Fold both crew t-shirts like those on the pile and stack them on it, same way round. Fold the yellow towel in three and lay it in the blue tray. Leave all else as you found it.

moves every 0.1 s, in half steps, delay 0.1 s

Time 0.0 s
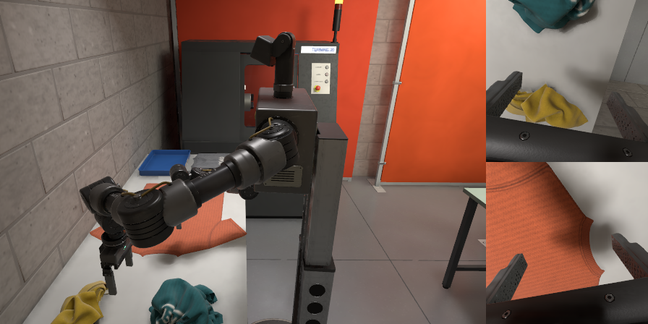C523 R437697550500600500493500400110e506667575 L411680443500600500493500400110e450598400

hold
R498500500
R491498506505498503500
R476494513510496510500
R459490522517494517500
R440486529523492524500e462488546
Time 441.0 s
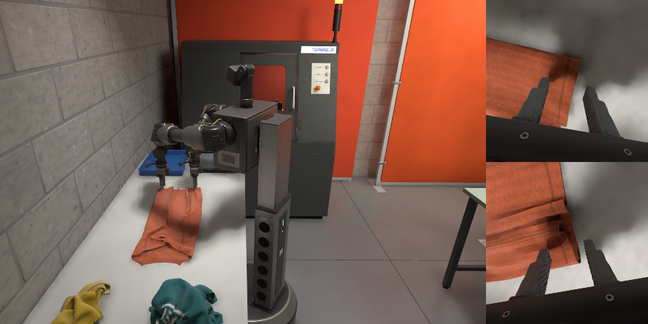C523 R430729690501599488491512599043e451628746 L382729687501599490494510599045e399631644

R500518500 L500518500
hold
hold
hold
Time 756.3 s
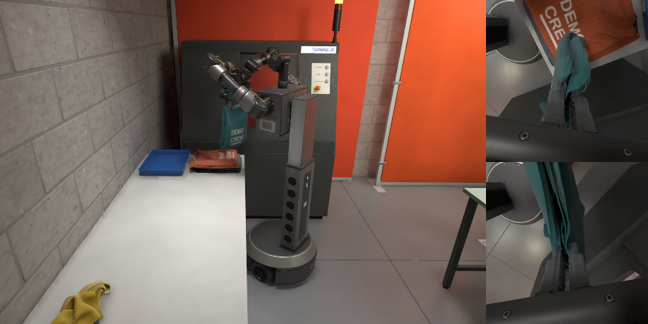C523 R503638845500600500417501556007e549553886 L474638801500600500417500556008e452554744

B507501563
L502498500 B506500558
R502500502 L502498502 B505500552
B504500547
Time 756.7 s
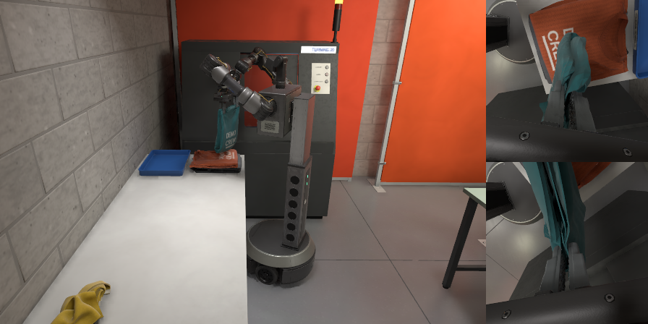C523 R487638832500600500408501539007e525553880 L467638783500600500408500539008e456554723

B504500540
B503500533
B503500526
L500500502 B502500519
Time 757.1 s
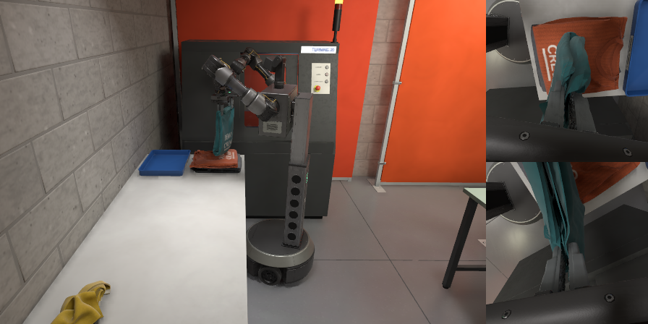C523 R478638822500600500404500528007e510554875 L464638771500600500404500528008e461554710

B501500512
R503498504
hold
hold
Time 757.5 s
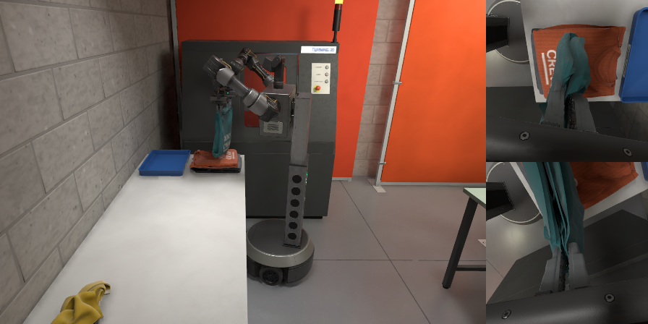C523 R476638818501600500403501524007e505554872 L463638768500600500403500524008e463554706

hold
hold
hold
hold
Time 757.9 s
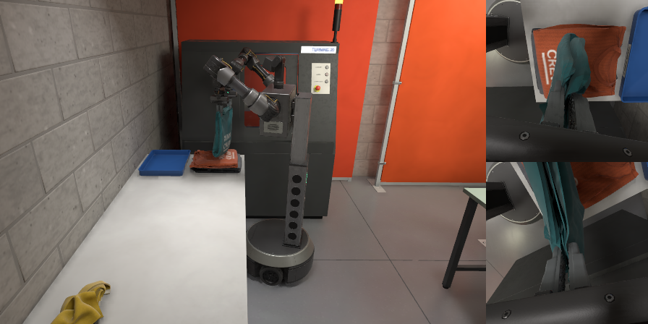C523 R476638819500600500403500524007e506553873 L464638768500600500403500524008e463554706

hold
hold
hold
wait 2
R506500499500498500500 L510500498500498500500
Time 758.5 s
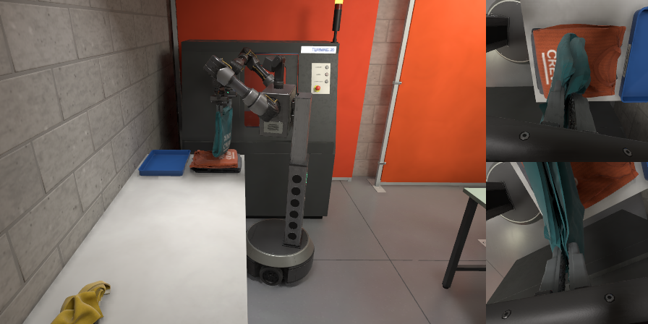C523 R476638819500600500403500524007e506553873 L464638768500600500403500524008e463554706

R511500496500496500500 L519500494500494500500
R519500494500492500500 L529500493500492500500
R523502494500490500500 L537500489500490500500
R527504491500488500500 L545502490500488500500
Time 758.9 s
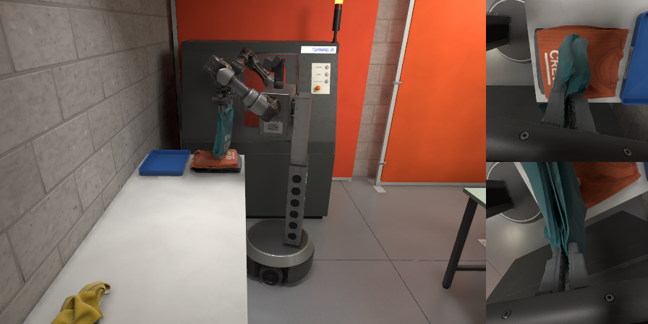C523 R478638818500600500402500521007e506553873 L467639767500600500402500521008e463554706

R525504491500486500500 L547504489500486500500
R525506491502486500500 L547506491500486500500
R523508492500486500500 L547508489500486500500
R521510492500486500500 L547510489500486500500
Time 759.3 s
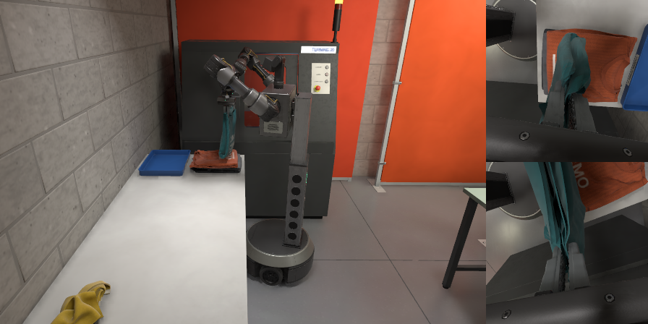C523 R483640816500600500401500513007e506553873 L476639765500600500401500513008e463554705

R519512494500486500500 L545512492500486498500
R515516495500484500500 L544516494500486498500e504496509
R513518495500486500500 L540518495500486498500
R509516496500488500500 L531516494500488500500
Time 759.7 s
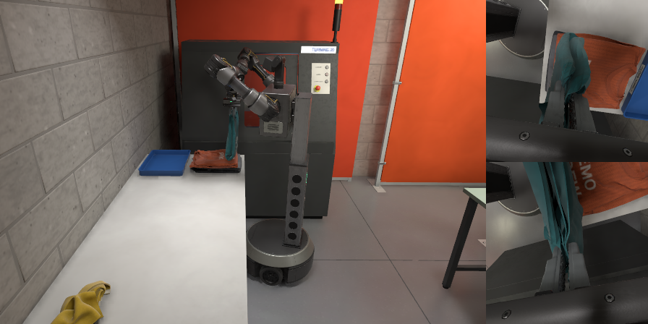C523 R486642815500600500400500503007e505554873 L484642763500600500400500504008e464553706

R507512497500492500500 L524512496500490500500
R504508497500494500500
L506502499
hold
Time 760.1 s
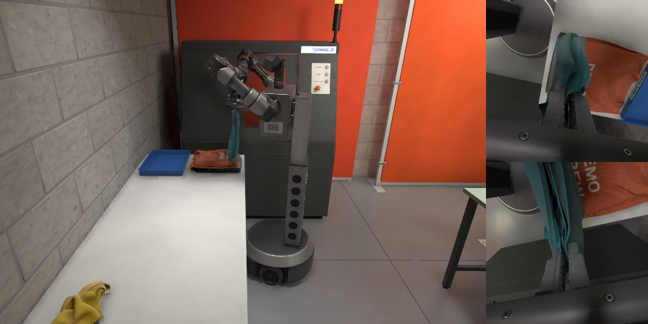C523 R487644815500600500400500498007e504555872 L488644762500600500400500498008e464553708

hold
L500500500
hold
hold
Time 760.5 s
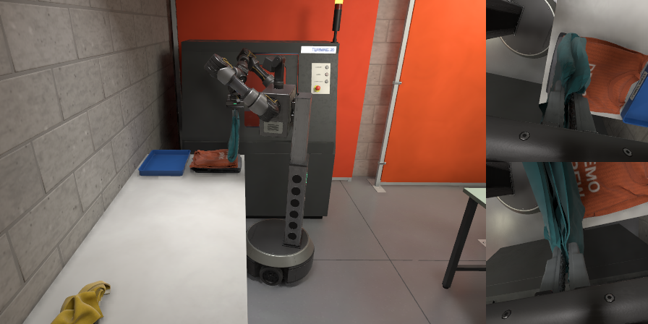C523 R487644815500600500400500498007e504555872 L488644763500600500400500499008e464553708

hold
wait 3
R500508500 L500508500
R500518500 L500518500
R498530500 L498530500
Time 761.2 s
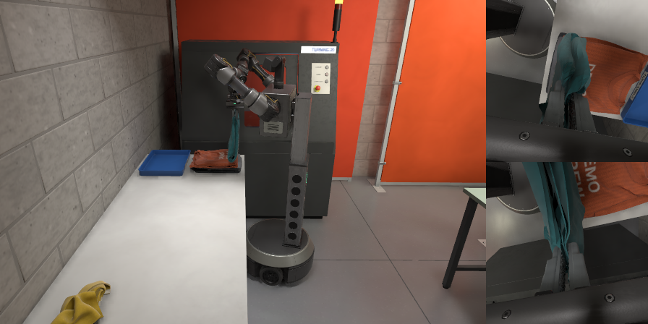C523 R487645815500600500400500498007e504555872 L488645763500600500400500499008e464553708

R494536499 L494536499
R490540500500500498500 L488540500500498498500
R482538499499500496500 L480538500501498494500
R471536499501500494500e476524490 L471536499
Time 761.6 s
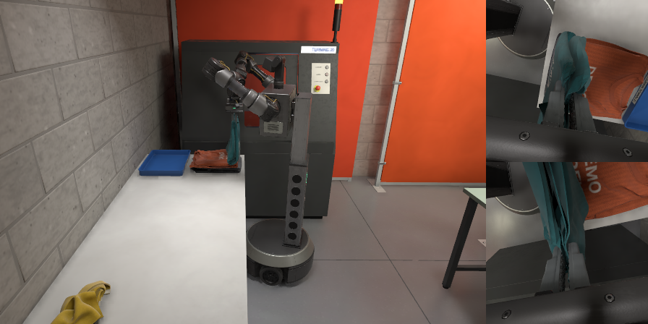C523 R486652815501600500400501498007e500559871 L487652763501600500400501498008e460558711

R464534501501500494500 L463534499501500494500
R457532500501500494500 L457532498501500494500
R457530500499500494500 L457532498501500494500
R459532500499500494500 L459532500501498494500
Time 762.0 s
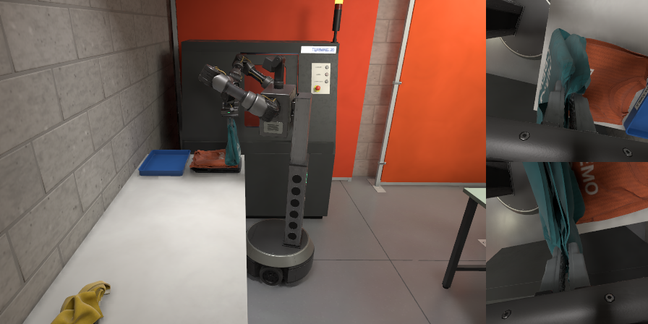C523 R479659815505600500400505499007e495565869 L480659762506600500400506498008e455566709

R464534501499500494500 L464532501499498494500
R464534501501500496500 L464532501499500496500e485528495
R465534500501498496500 L465534500499500496500e487526496
R465534498501498496500 L465534498501500496500
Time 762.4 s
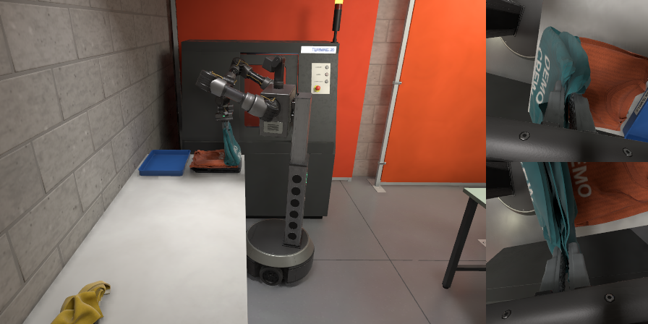C523 R472665815509600500400509499007e490571867 L472665763509600500400509498008e451573707

R465534498499500496500 L465534498501498496500
R465532500499500496500 L465532500501498496500
R469530500499500496500 L469530500499500496500
R476524500 L476524500499500496500
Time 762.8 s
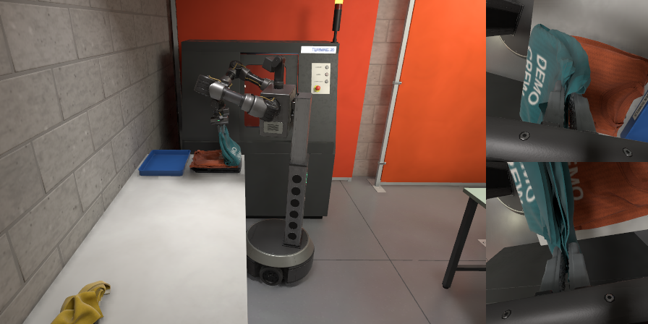C523 R465672815513599500401513498007e486576864 L466672762513599500401513498008e448579705

R482518501500500498500 L484518501
L492510500
hold
R502500500 L500500500
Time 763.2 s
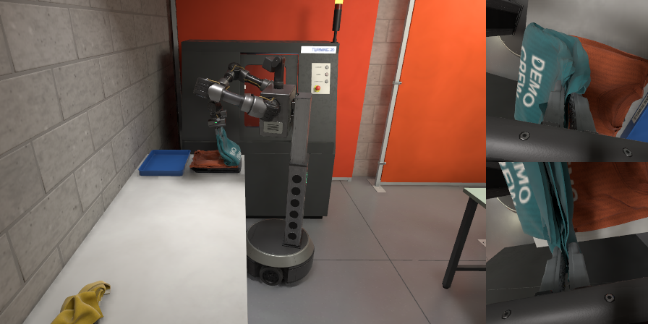C523 R462675815514599500401514498007e484579862 L463675762514599500401514498008e447582706

hold
R500500500
hold
hold
B504500500
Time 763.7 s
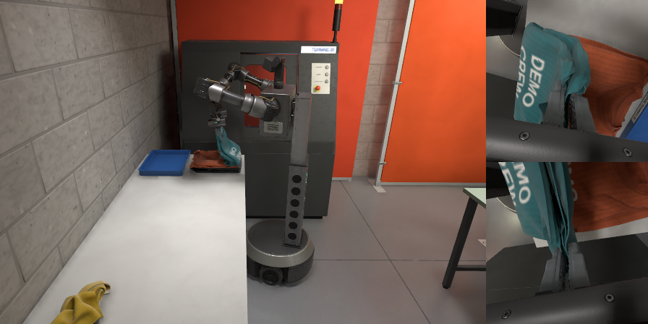C523 R462675815514599500401514498007e484579862 L463675763514599500401514498008e447582706

B516500500
B529500500
B534500500
B528500500
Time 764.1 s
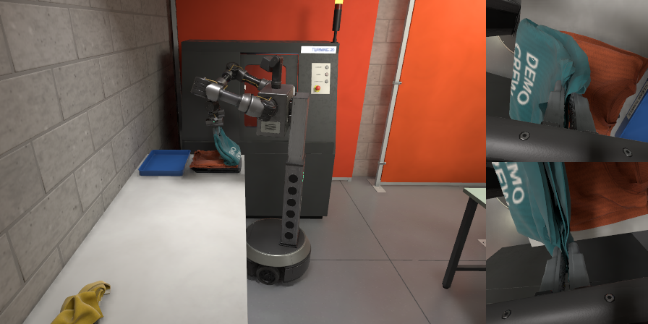C523 R455674816513599500401513498007e478579863 L456674764513599500401513498008e441582707

hold
hold
hold
hold
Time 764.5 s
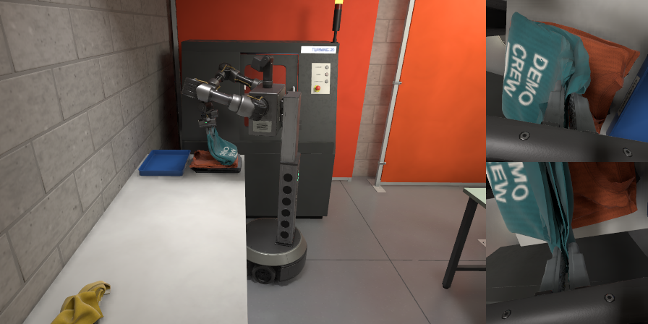C523 R447676818515599500401515498007e472579865 L448676766515599500401515498008e434582709

hold
hold
hold
hold
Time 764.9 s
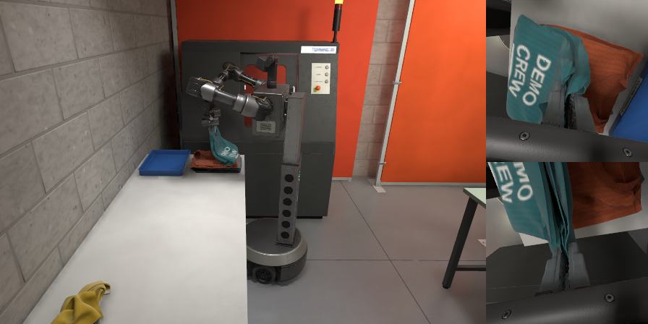C523 R450675818514599500401514498007e472579865 L451675766514599500401514498008e435582709

hold
hold
hold
hold
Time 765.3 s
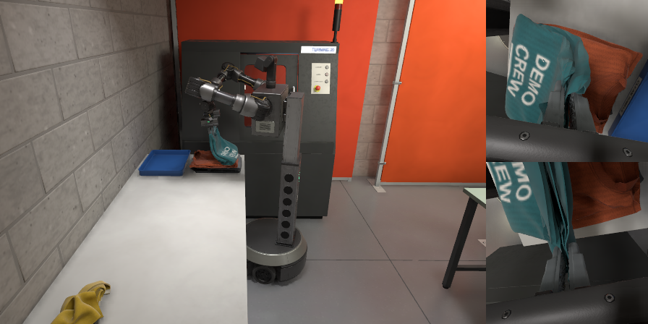C523 R450674818514599500401514498007e472579865 L451675766514599500401514498008e434582709

hold
hold
hold
hold
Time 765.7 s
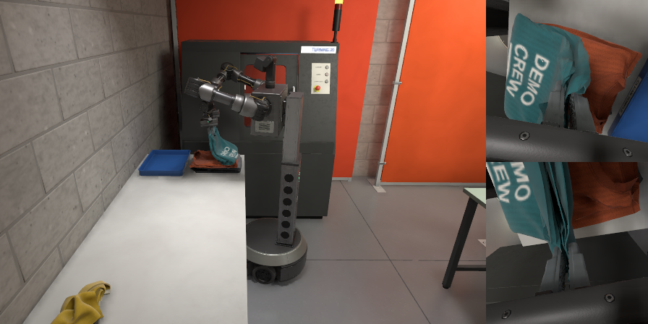C523 R449675818514599500401514498007e472579865 L450675766514599500401514498008e434582709

hold
R494506499500500498500 L494506499500500498500
R489512496499500496500 L489512496499500496500
R484518493501500494500 L484518491501500494500
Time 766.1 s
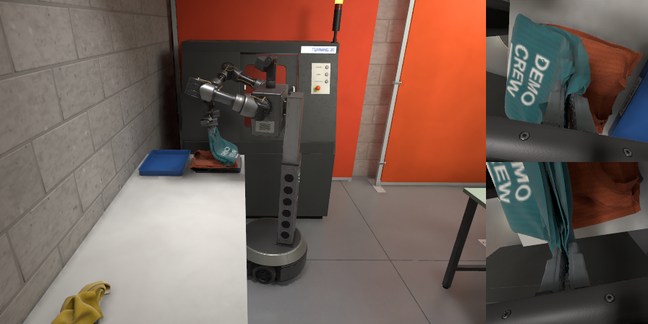C523 R449675818514599500401514498007e471580865 L450676766514599500401514498008e434583709

R480522490500500492500 L480522490500500492500
R475528488500500492500 L476526490500500492500
R476532490500500492500 L476530490500498492500
R477534494500500492500 L476532492500498492500
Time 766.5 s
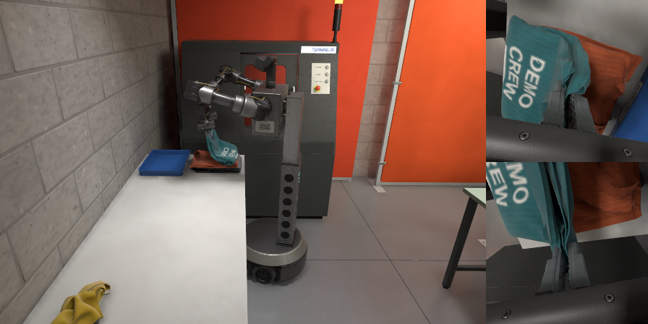C523 R445680816519598500402519499007e469583860 L446680764519598500402519499008e433587707

R477534496500498492500 L477534496500500492500
R477534496501498494500 L477534496499500492500
R477534496501500494500 L477534498499500494500
R479534498 L479534498499500494500
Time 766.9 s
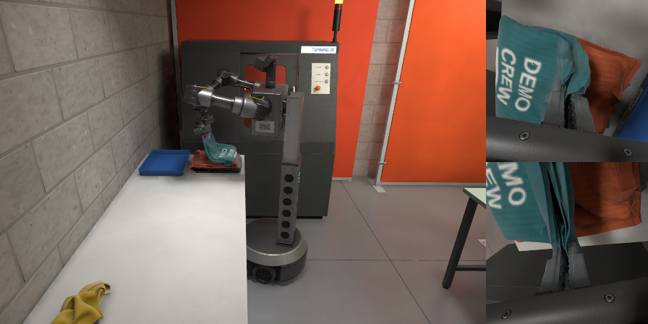C523 R440686815524597500403524498007e465589854 L441686763524597500403524498008e432592707

R482532499499500496500 L482534499501500496500
R486528501499500496500 L486528499
R490520500 L490520500502500498500
R494512499 L496510499500500498500
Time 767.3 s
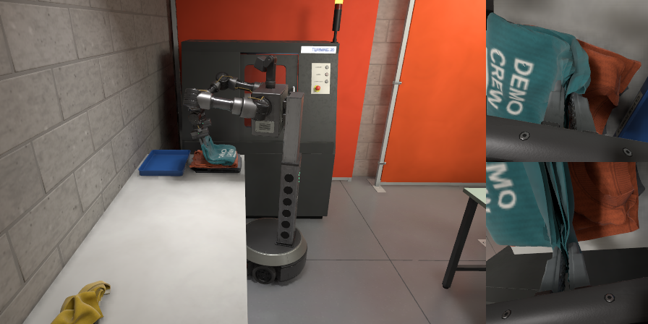C523 R437692815527596500404527499007e463595849 L438692763527596501404527498008e431597708

hold
hold
hold
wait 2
R496504501500500498500 L494506499
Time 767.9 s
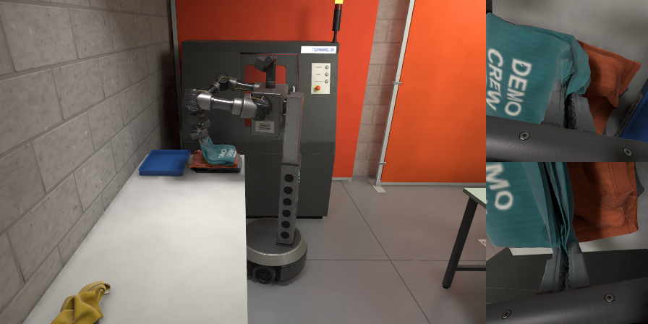C523 R436693815527596500404527499007e463596848 L437693763528596500404528498008e430598708

R492510500 L490512500500500498500
R486520501501498496500 L484520499501500496500
R480526500501498494500 L480526500501500494500
R478532500501498494500 L475532499501500494500
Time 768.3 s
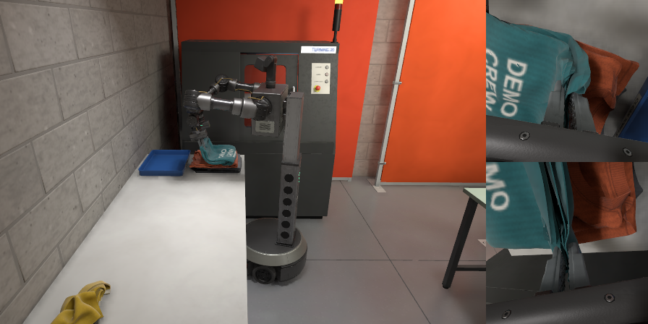C523 R435696815529596500404529498007e462598845 L435696763529596501404529499008e430600709

R475536499501500494500e492552457 L475536499499500494500e496520521
R478538500501500494500 L476536500499498494500
R480538500501500494500 L480536502501498494500
R482536501501500496500 L482536499501500494500
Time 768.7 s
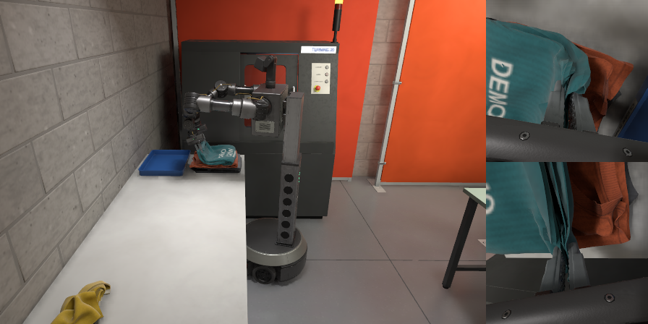C523 R430703815533594501406533498007e461607837 L431703763533594500406533498008e429604712

R484534499499500496500 L484534499
R486528501 L486528499500500498500
R490520500500500498500 L490520502500500498500
R494512501 L496512501
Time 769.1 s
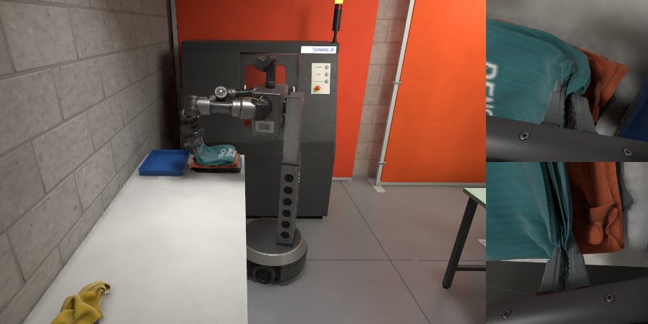C523 R427709815536593500407536498007e461616828 L427709762535594501406535498008e429609715

hold
hold
hold
hold
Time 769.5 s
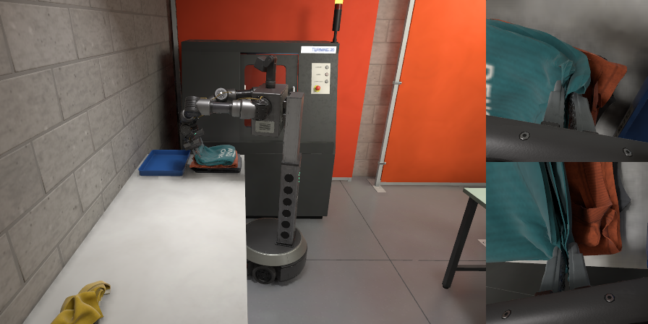C523 R426710815536593500407536498007e462618826 L427710762536593501407536499008e429610716

hold
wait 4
R500506500e502516491 L498504502
R500512500e504526487 L496510503
Re504524487
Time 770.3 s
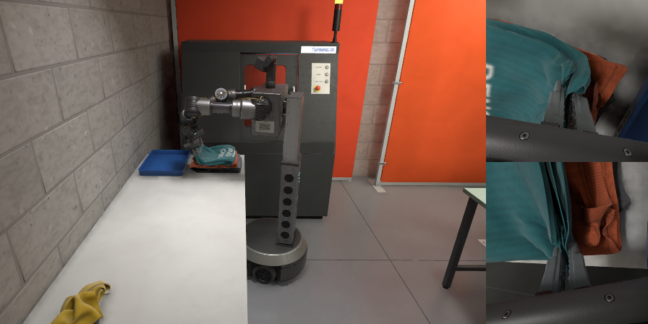C523 R426710815536593500407536498007e462618826 L427710763536593501407536499008e429611716

R500504500
hold
L502500500
hold
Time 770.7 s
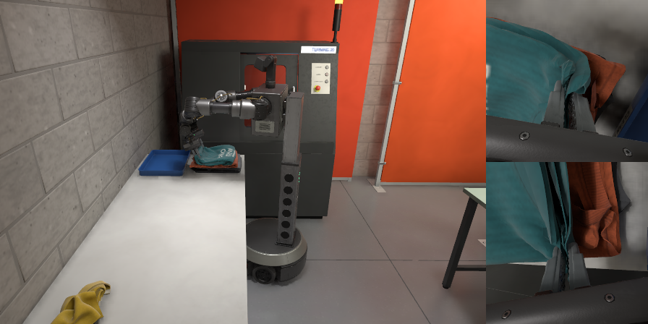C523 R426711815536593500407536498007e462621824 L426711763536593501407536499008e429611717

hold
R500500500500500500531 L500500500500498500530
hold
hold
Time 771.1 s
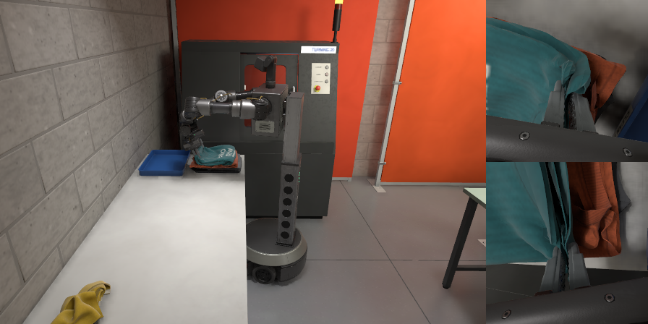C523 R426711815536593500407536498008e462621824 L426711763536593501407536498012e429611717

hold
hold
hold
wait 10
R492500501501500504500 L494500499501502504500
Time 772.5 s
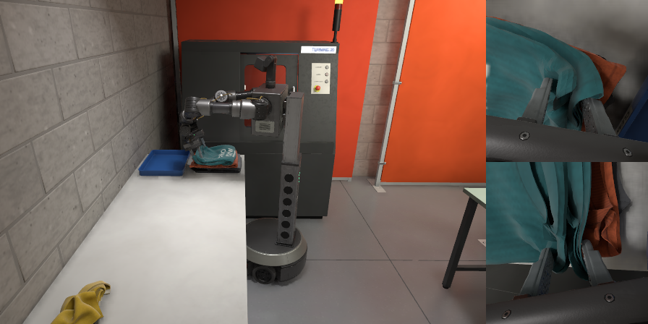C523 R426711815536593500407536498038e462621824 L427711763536593501407536498038e429611717

R484500503500500510500 L488498500500502510500
R474498503501500516500 L480498500499500516500
R470496502500500520500 L471498499500500520500
R464498501500500524500 L465498500500500524500
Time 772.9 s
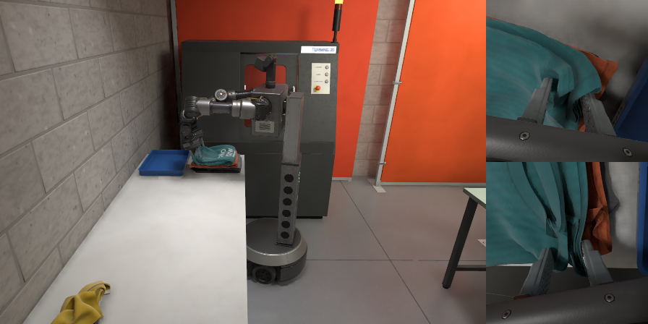C523 R423711815529596501404529498038e462620827 L424711763529596501404529498038e429610716

R457496500499500527500 L459496500499500527500
R451494499499500529500 L453494501499500529500
R449486499499500529500 L451488501499500527500
R461476499498500523500 L462476501500500522500e502474502
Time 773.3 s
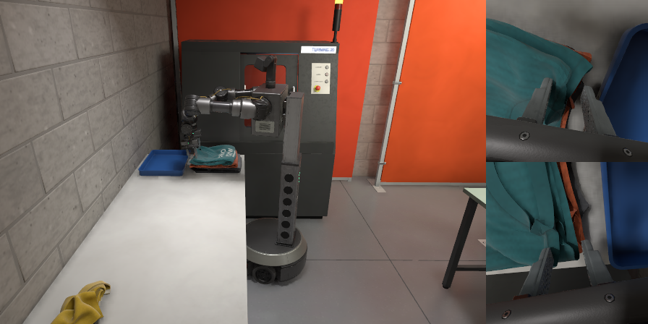C523 R415710815512599501401512498038e461617834 L416710763512599500401512498038e429608715

R477464498499500516500 L476464500499500516500e504464497
R490454500500500512500 L490454500500500512500e505460493
R496450499500500508500 L496450499500500508500
R500448502 L502448500
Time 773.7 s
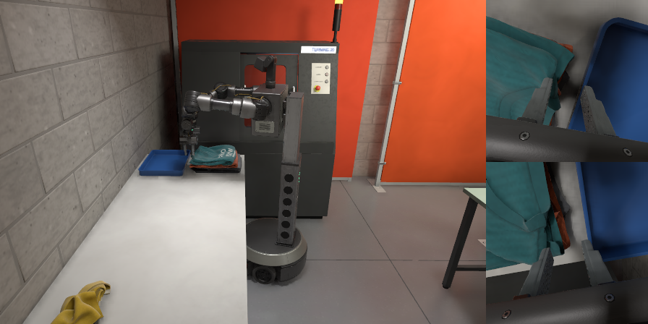C523 R410704815501600501400501498038e461611840 L411704763502600500400502498038e430602714

R506452501 L506450499
R512452500500500500500 L510452500
R516454499 L516454499
R522454500 L520454500
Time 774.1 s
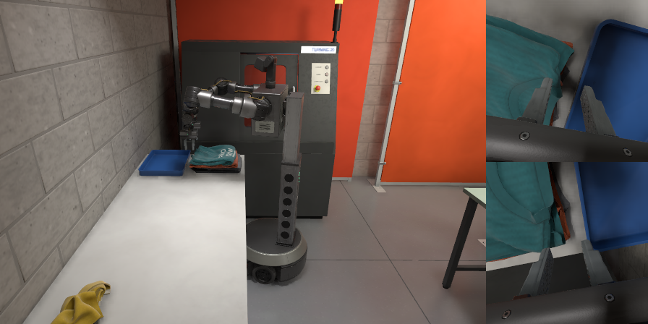C523 R411694815500600500400500498038e462603844 L412694763500600500400500498038e431596712

R525454501 L526456499
R529458501 L529458501
R528462499 L529462501
R526470499 L524468500e509470492
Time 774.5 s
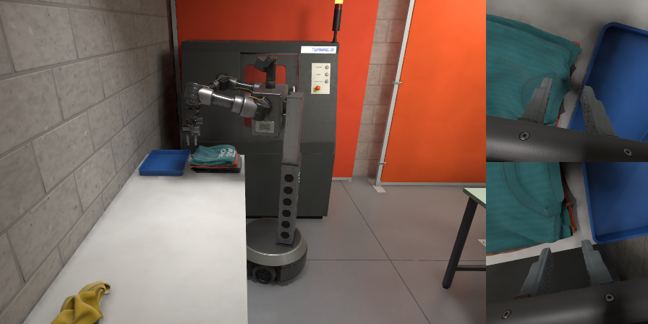C523 R416686815500600500400500498038e463596848 L417686763500600500400500498038e432590710

R520476500 L520478500
R513488502 L512488500
hold
R500500500
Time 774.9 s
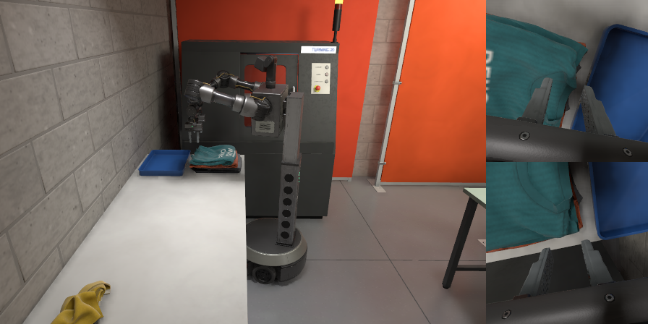C523 R420682815500600500400500498038e464592852 L421682763500600500400500498038e433586709

hold
hold
R508492500500506500500 L510490500
R517482503500516500500 L522480498
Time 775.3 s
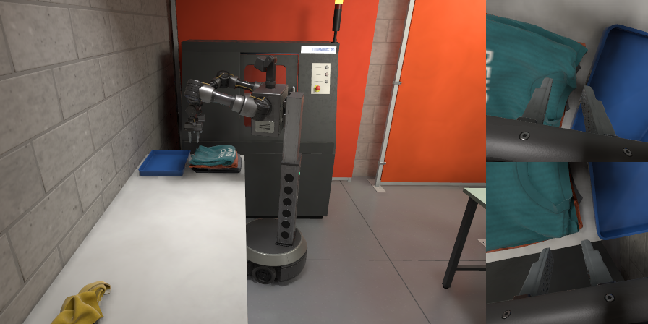C523 R419682815500600500400500499038e464592852 L420682763501600500400501498038e433586709

R527470505500526500500 L534466496
R536462506500534500500e515464528 L543456492
R540456507500540500500e518460529 L549450491
R542454506500542500500e522454529 L551448490
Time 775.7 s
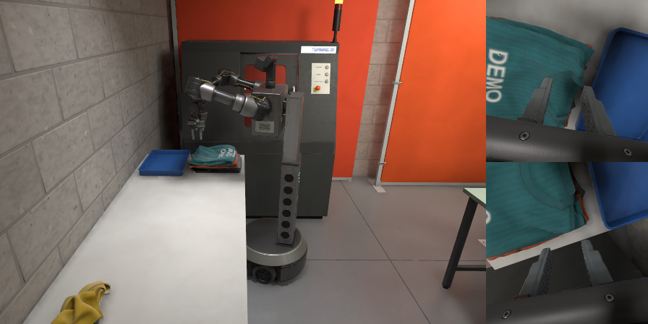C523 R425676816500600500401500516038e466589856 L427675762500600500400500498038e435582706

R542456506500544500500e521456527 L551450492500500500500
R542456506500544500500e521460527 L550450493
R540460507500546498500e522458522 L547454491
R540464509500544498500e522462520 L545462492
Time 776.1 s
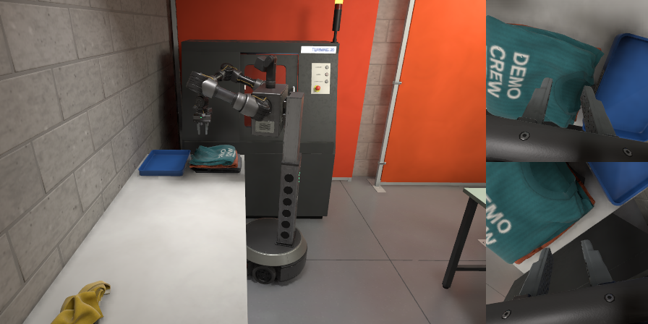C523 R432668817500600500410499544038e470580861 L437666760500600500400500498038e438574703

R538470507500544500500e520470521 L543468492
R536474507500544500500e517482525 L539474493
R534478506500546500500e514484522 L538480495500500500500
R532482506500546498500e519472515 L534484496
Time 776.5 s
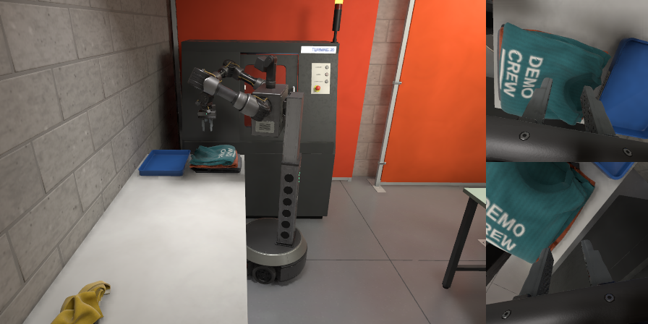C523 R440662818500600500427499568038e474575865 L445660758500600500400500498038e441569701

R532484506500544498500e519474513 L533488494500498500500
R532486506500544498500 L531488494
R532484506500544500500 L531488494
R532486506500544500500 L531488494500498500500
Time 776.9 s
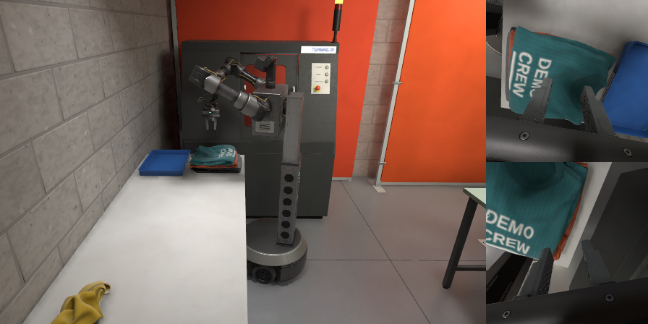C523 R446659819500600500450500587038e477570868 L451657757499600500400499498038e443566700

R530486507500544500500 L531490494
R530486507500546500500 L531490494
R527486505500544500500e518476509 L529492494500498498500
R528488507500544500500e522470506 L528492495
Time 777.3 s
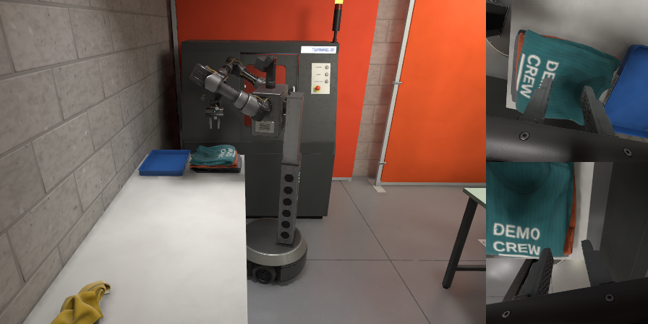C523 R451657821500600500478500598038e479570872 L457655756499600500400499497038e444564699

R528488507500544498500e518476509 L528492495
R529490505500544498500e513490514 L528492495500498500500
R528490507500544500500 L526492495
R526492507500544500500 L524494496
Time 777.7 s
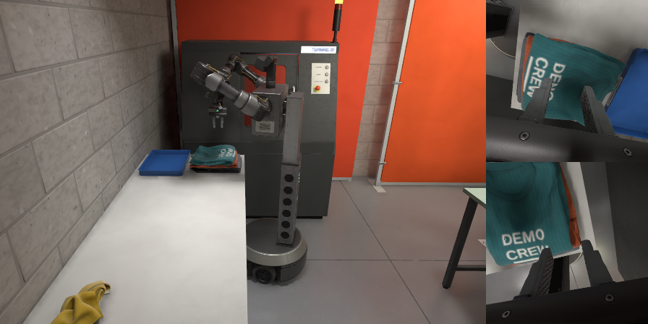C523 R457654822500600500507500600038e483565874 L462654755500600500400500495038e446562699

R523492506500544500500 L522494496500498500500
R523492504500544498500 L522494496e513482504
R523492504500544500500 L520496496e530458509
R523494506500544500500 L522498498498500498500e554426518
